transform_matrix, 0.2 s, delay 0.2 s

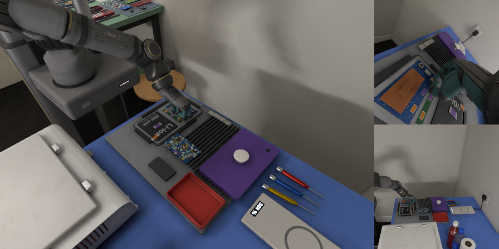R 446 124 17, 0 0 -100, 100 -3 0, 0, tips 15 30 90, 16 45 91, 5 37 55. Base. Camera 807 -229 501, -48 51 -71, 75 67 -3
matrix: 0.033 0.999 -0.003 0.446 0.999 -0.033 0.002 0.124 0.001 -0.004 -1.000 0.017; gripper: 0.000; thumb: 0.015 0.030 0.090; index: 0.016 0.045 0.091; middle: 0.005 0.037 0.055
base: 0.000 0.000 0.000

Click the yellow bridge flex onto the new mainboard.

matrix: 0.029 1.000 -0.004 0.446 1.000 -0.029 0.003 0.124 0.003 -0.004 -1.000 0.006; thumb: 0.015 0.034 0.088; index: 0.017 0.042 0.090
base: 0.000 0.000 -0.001
